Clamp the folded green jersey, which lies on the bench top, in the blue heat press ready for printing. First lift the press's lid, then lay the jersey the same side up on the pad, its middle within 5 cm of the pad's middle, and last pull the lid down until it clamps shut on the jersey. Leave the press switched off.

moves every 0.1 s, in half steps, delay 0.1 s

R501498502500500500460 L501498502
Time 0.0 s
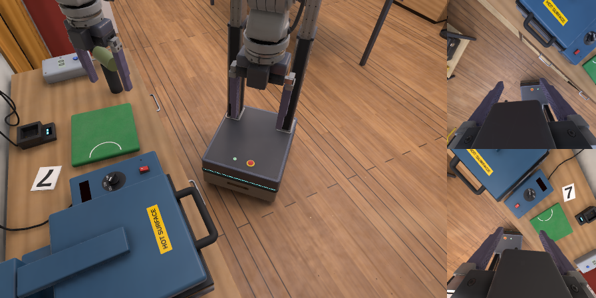C551 R436600377500600500406500534080e444537401 L515600349500600500406500534080e524537373

R504498500499498503460 L506498506
R510498497499496505460 L514498512
R522496489497490511460 L529498525500496500500
R531494481498484515467 L546496538500494500500
R545492470497478523500 L561496552500492500500
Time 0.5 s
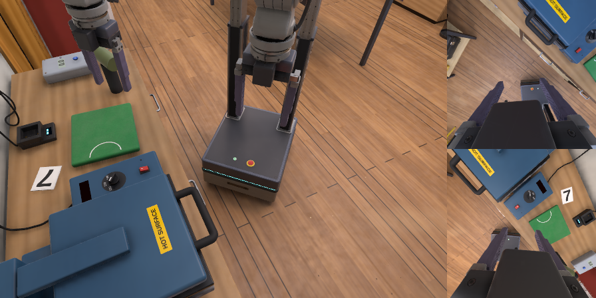C551 R438600376495600499405496529056e447537401 L519600351500600500405500532080e526537374

R553490464495474526500 L574498561500492500500
R560488457493472530500 L580498566500490500500
R562484451493470530500 L582498567500490500500
R564480447493470530500 L582496567500490500500
R565476445491470528500 L581498565500490500500
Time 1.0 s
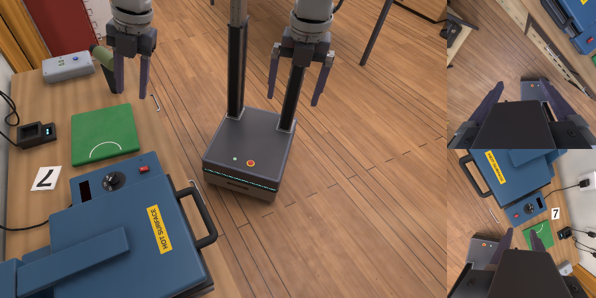C551 R451597365474596491404474508036e469537396 L537600366500600500403500525080e542537389

R568474443491468528500 L581498568500488500500
R571472439491468528500 L580498566500486500500
R576470436491468528500 L581498568500486500500
R577466435491470528500 L581498565501486497500
R581464433491470528500 L581498565501486497500
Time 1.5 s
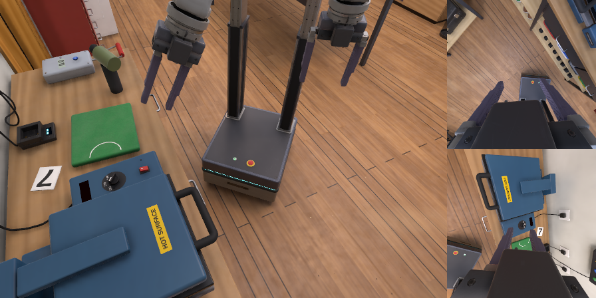C551 R468591350456587476413452486036e493537391 L557600382499600500401499515080e559537405

R585462432490470527500 L580498566500484500500
R583464436491470524500 L575498562500484500500
R577466442493474523500 L566498556500486500500
R559470455492480519500 L552498543501490497500
R541478468494486513500 L535498530502492499500
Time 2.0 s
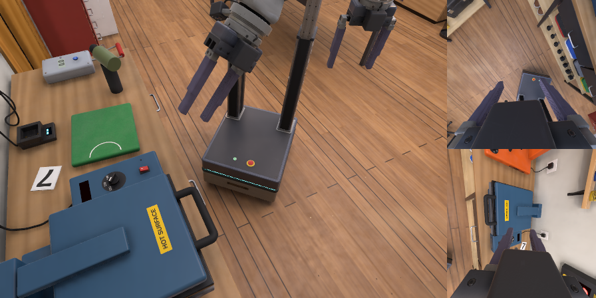C551 R488583334446574459431434471036e516537385 L575600396500600500400500502080e575537420

R521488485497492507500 L518498517
R508494493 L507498508500498500500
L500498504
hold
hold
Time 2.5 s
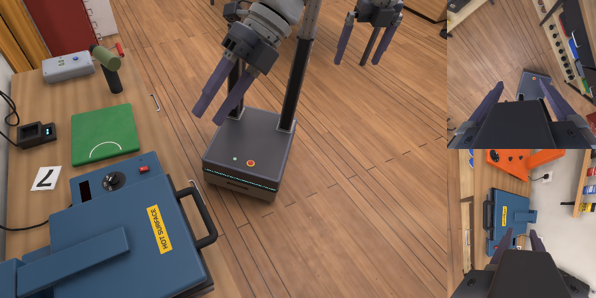C551 R492581331445571455435430469036e523537384 L579600399500600500400500500080e579537424

hold
hold
R498498504
R496496505 L497498502
hold
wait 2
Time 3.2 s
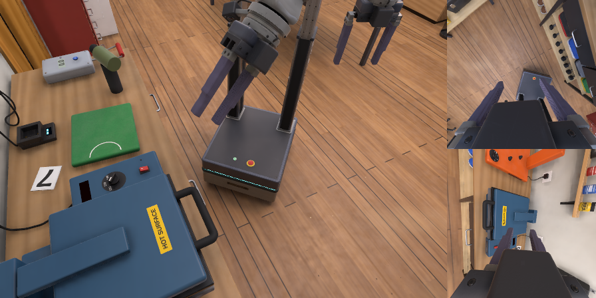C551 R492581331445571455435430469036e522537384 L579600399500600500400500500080e579537424

R498498501
R498502501 L499502503
R498510501e500512500 L499510503e500512500
R499520503e501524502 L498522501e500524500
R499530503e501534502 L498532501e500534500
R499540503e500542500 L498540501e500542500
R498548501e497546499 L498550501e500546500
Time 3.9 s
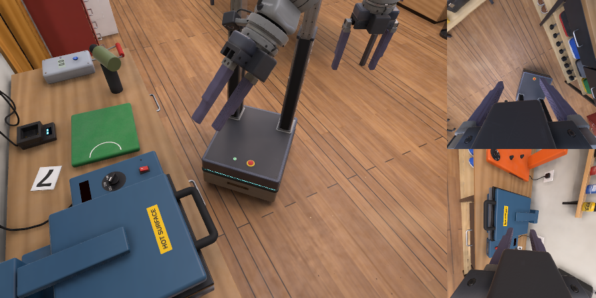C551 R492586331445571455435430469036e522541384 L579605399500600500400500500080e578541424

R498558501e495550496 L498558501e500550500
R498560501e495550496 L498560501e500550500
R498556501e496550498 L499560503e500550500
R499556503e497550499 L499560503e500550500
R499554503e500550500 L499560503e500550500
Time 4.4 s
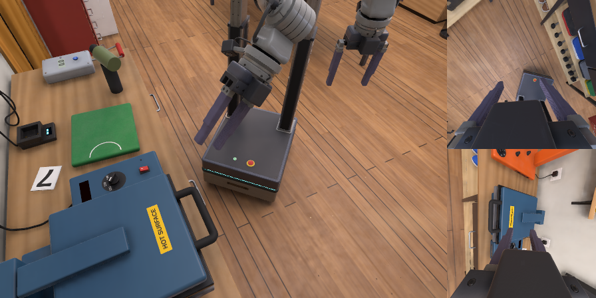C551 R492599331446572456434432469036e522553384 L579617399500600500400500500080e578553424

R499552503e500550500 L500560500e500550500
R498556501e500550500 L500562500e500550500
R500556500e499550498 L498562501e500550500
R498556501e499550498 L499562503e498550501
R499554503e498550501 L499562503e498550501
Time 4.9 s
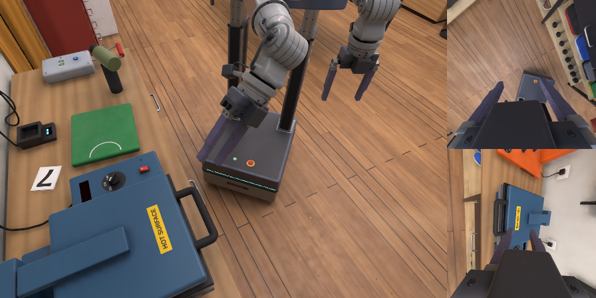C551 R492612331447572456434432468036e522565384 L579629399500600500400500500080e579565424

R499554503e498550501 L499562503e500550500
R499554503e500550500 L498562501e500550500
R498552501e500550500 L498562501e500550500
R498552501e500550500 L498560501e500550500
R500554500e500550500 L498560501e500550500
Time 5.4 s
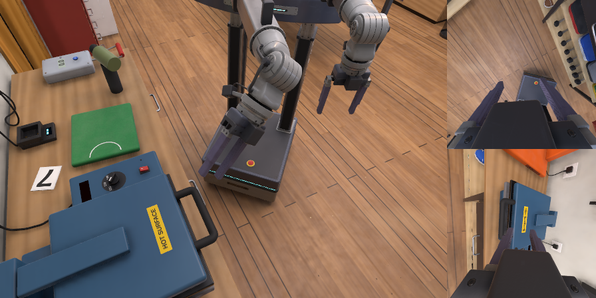C551 R492624331446572456434432469036e522578384 L579642399500600500400500500080e579578424

R501554502e500550500 L498562501e500550500
R499554503e498550501 L498560501e500550500
R499552503e498550501 L499558503e500550500
R498554501e498550501 L499560503e500550500
R498552501e500550500 L501560502e500550500
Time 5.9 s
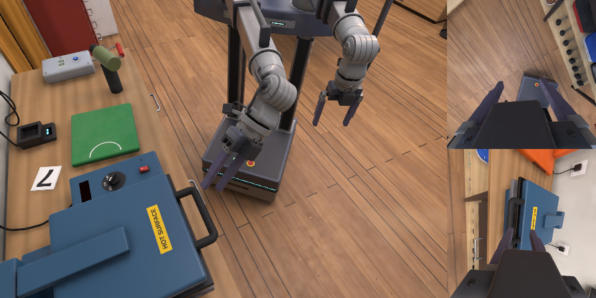C551 R492637331446572456434432469036e522590384 L579654399500600500400500500080e578590424

R498552501e500550500 L500558500e500550500
R498546501e502550503 L500552500e500550500
R498538501e503546505 L498544501e498546501
R499526503e503534505 L498530501e498534501
R499512503e501518502 L498514501e498518501
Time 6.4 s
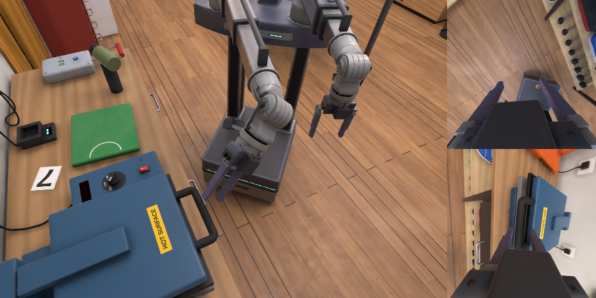C551 R492648331445571455435431469036e522603384 L579666399500600500400500500080e579603424

hold
hold
L499498503
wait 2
R496502498501500497500
R491508493503500493500
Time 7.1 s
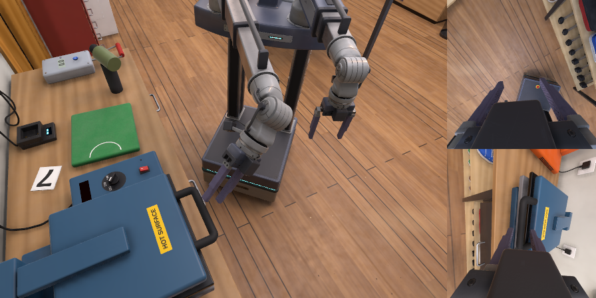C551 R492649331445571455435430469036e522605384 L579667399500600500400500500080e579605424

R484518489504500488500
R480524486509500483500
R479528485509500480500
R482528485510500478500
R483528487510500478500
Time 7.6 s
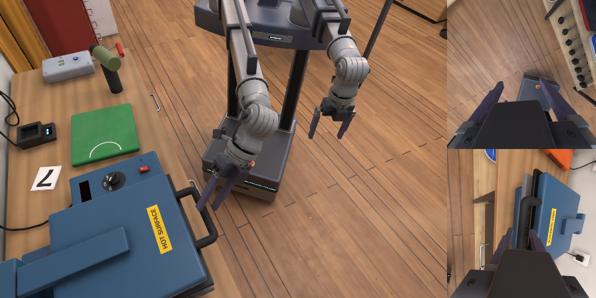C551 R488655328454579459427440466036e515605379 L579668399500600500400500500080e579605424

R487526489510500478500
R490524492510500478500
R494520494509498480500
R496514498507500484500
R497508499505500490500
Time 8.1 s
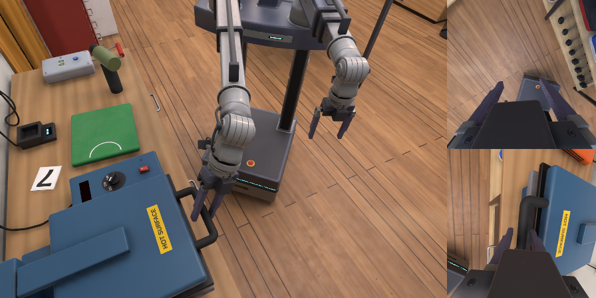C551 R486661326469589466418457461036e505605372 L579668399500600500400500500080e579605424

R500504500503500493500
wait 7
R501498502500500500464
hold
hold
hold
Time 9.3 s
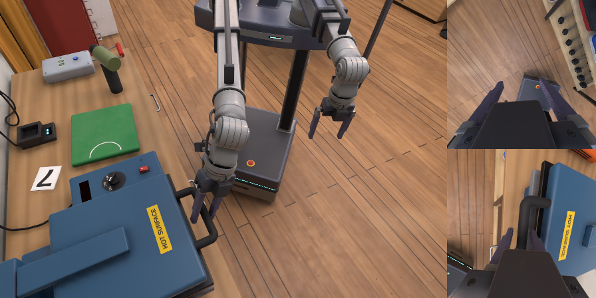C551 R486662325473591468417461461036e502605371 L579668399500600500400500500080e579605424

hold
hold
hold
R504498502
R502496503499500503500
R502492503497500507500
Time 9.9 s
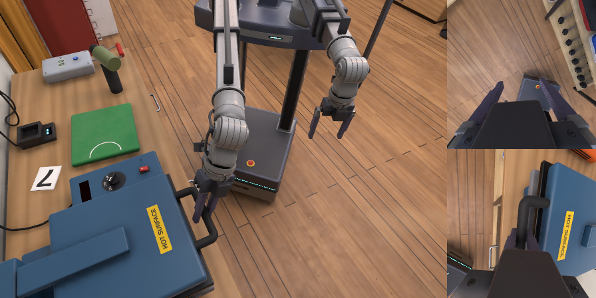C551 R485662325473591468417461460019e502605370 L579667399500600500400500500080e579605424

R501482502491500517500
R499468503488500526500
R498452501483500534500
R498444501481500537500
R497438502481500537500
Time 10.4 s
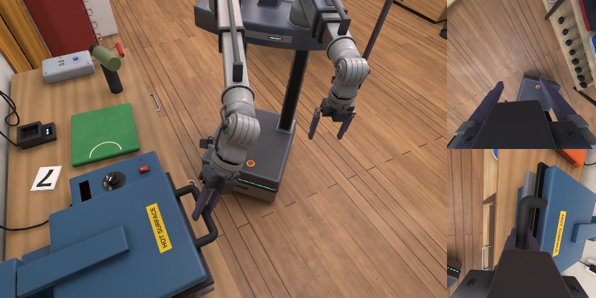C551 R485658325460583462424447463019e508605374 L579668399500600500400500500080e579605425

R497432502479500538500
R494426501480500540500
R493420500478500541500
R490416499480500540500
R490408499480500540500
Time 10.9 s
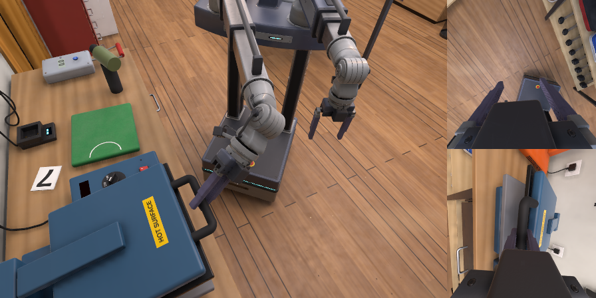C551 R484643324437561451444421473020e520605380 L579668399500600500400500500080e579605425

R486402499480500540500
R482400497480500540500
R478402495482500539500
R474398492480500540500
R469396491480500540500
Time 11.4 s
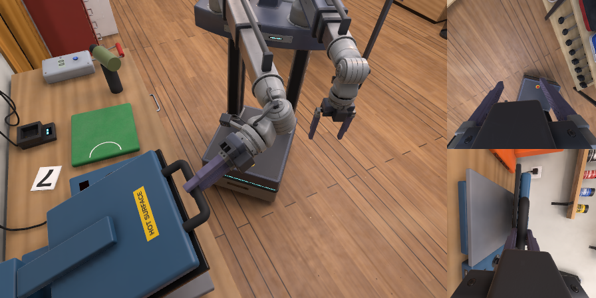C551 R481624323423530444472405487019e525605383 L579668399500600500400500500080e579605424

R462394488480500540500
R456394485481500542500
R449394482481500542500
R443394479481500542500
R436394475481500542500
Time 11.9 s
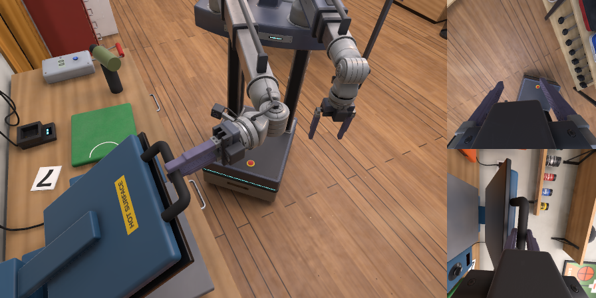C551 R473603319419496442503400502020e520605381 L579668399500600500400500500080e579605424

R432398473483500541500
R427398472483502541500
R424402471482502539500
R423410469483502538500 L499496503
R431422471485502533500
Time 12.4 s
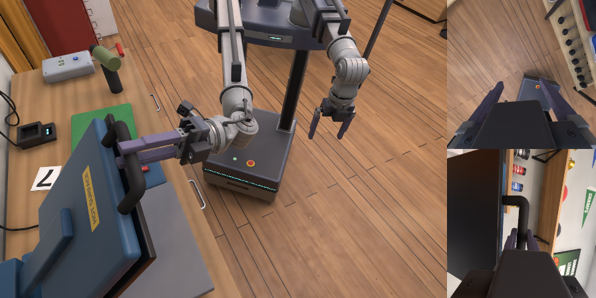C551 R459582312425462445534408517020e504605372 L579668399500600500400500500080e579605424

R448442480491502524500
R468462489495500515500
R481476495
hold
hold
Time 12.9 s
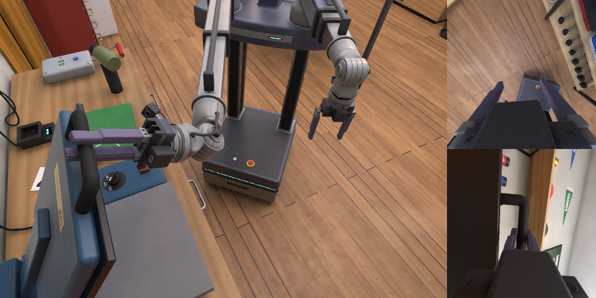C551 R448571307434445449550417525020e491605365 L579668399500600500400500500080e579605424

hold
R499496505502502499516
R499498505
R501498506
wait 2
R500502504
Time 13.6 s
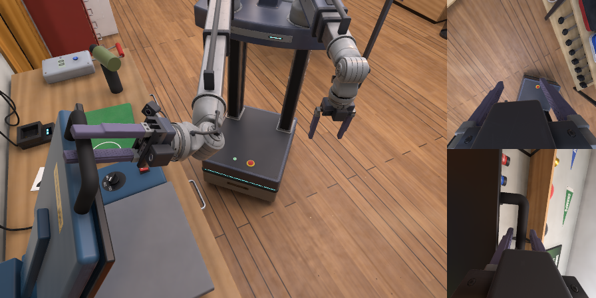C551 R449571308433445449550417524035e491605365 L579667399500600500400500500080e579605424

R505504509501500497500
R513508513501500495500
R528518523505500490500
R539528537507500484500
R532536558508502481500
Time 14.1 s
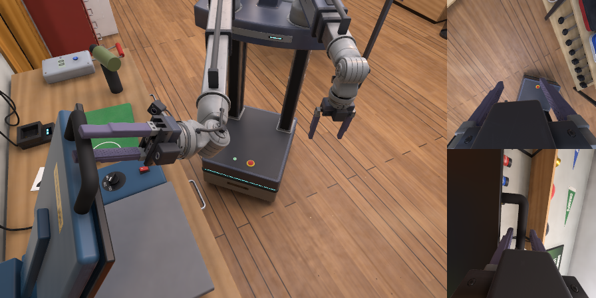C551 R451573310432449448547415522035e494605367 L579668399500600500400500500080e579605424

R513536572508506481500
R479536585508508481500
R452536594506510480500
R434536600505512481500
R433534599506514482500
